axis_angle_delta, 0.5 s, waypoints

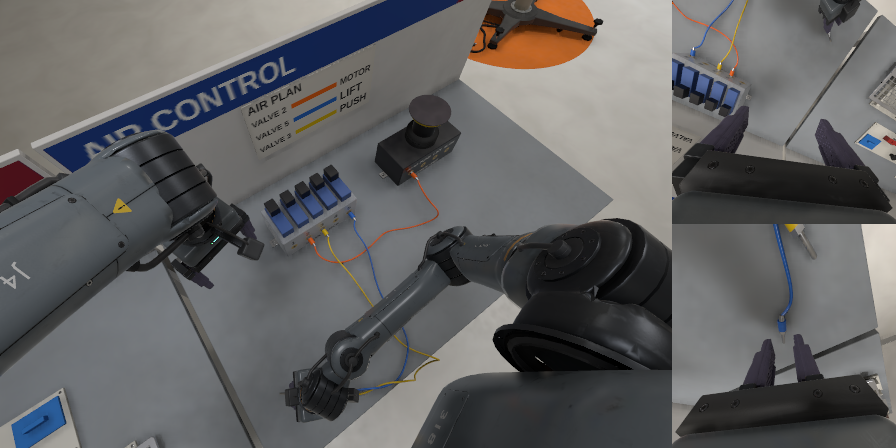R 248 37 62, 26 25 -93, -70 71 0, 28. L 455 -86 396, 0 0 -100, 0 100 0, 94. Base. Camera 197 -50 896, 26 -35 -90, -80 -59 0

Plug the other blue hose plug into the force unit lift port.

right position: 0.0 0.0 -4.4; rotation: -0.13 0.17 -0.98 6.3
left position: 0.0 0.0 0.0
base: 0.0 0.0 0.0
